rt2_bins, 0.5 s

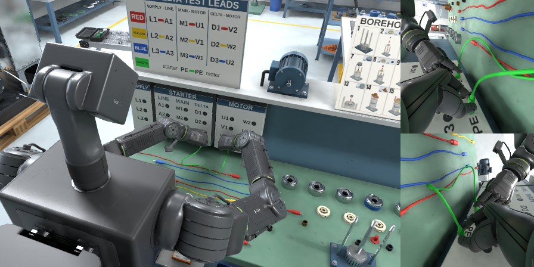R 688 -114 76, 65 2 -76, -3 100 0, 1, tips 13 29 104, 19 48 107, 5 38 53, -8 36 47, -18 35 43. L 683 -6 76, 68 2 -73, -2 100 1, 2, tips 13 -29 105, 13 -49 106, 5 -38 53, -9 -36 47, -18 -35 43. Base. Camera -260 -311 889, 75 25 -61, 33 -94 2

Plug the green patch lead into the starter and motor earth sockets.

0 128 128 128 128 128 128 255 128 127 129 128 129 129 128 128 128 128 128 128 128 128 128 128 128 128 128 128 128 255 128 127 127 129 130 127 128 128 128 128 128 128 128 128 128 128 128 128
